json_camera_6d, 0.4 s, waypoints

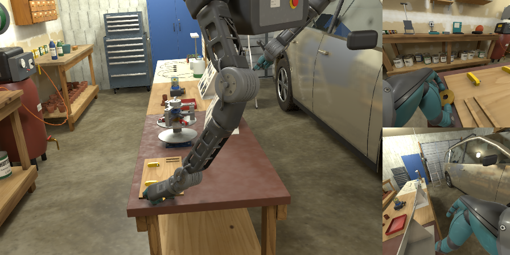R 349 -313 1922, -52 59 62, 55 -32 77, 44, tips 15 6 125, 15 87 126, 7 44 74, -10 41 66. L -117 267 1334, -1 59 81, 100 -4 4, 22, tips 17 -21 106, 17 -72 108, 6 -44 64, -10 -42 57. Base. Camera 704, -6 -94 -34
{"right": {"position": [0.349, -0.313, 1.922], "rotation": [-0.651, -0.743, 0.156, 0.554, -0.324, 0.767], "gripper": 0.044, "thumb": [0.015, 0.006, 0.125], "index": [0.015, 0.087, 0.126], "middle": [0.007, 0.044, 0.074], "ring": [-0.010, 0.041, 0.066]}, "left": {"position": [-0.117, 0.267, 1.334], "rotation": [-0.060, -0.807, 0.588, 0.998, -0.044, 0.043], "gripper": 0.022, "thumb": [0.017, -0.021, 0.106], "index": [0.017, -0.072, 0.108], "middle": [0.006, -0.044, 0.064], "ring": [-0.010, -0.042, 0.057]}, "base": [0.000, 0.000, 0.000]}

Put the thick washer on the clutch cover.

{"right": {"position": [0.349, -0.314, 1.922], "rotation": [-0.651, -0.743, 0.156, 0.554, -0.324, 0.767], "gripper": 0.044, "thumb": [0.015, 0.006, 0.125], "index": [0.015, 0.087, 0.126], "middle": [0.007, 0.044, 0.074], "ring": [-0.010, 0.041, 0.065]}, "left": {"position": [-0.119, 0.246, 1.328], "rotation": [-0.060, -0.807, 0.588, 0.998, -0.044, 0.042], "gripper": 0.007, "thumb": [0.017, -0.026, 0.105], "index": [0.017, -0.067, 0.106], "middle": [0.006, -0.045, 0.063], "ring": [-0.010, -0.043, 0.056]}, "base": [0.000, 0.000, 0.000]}
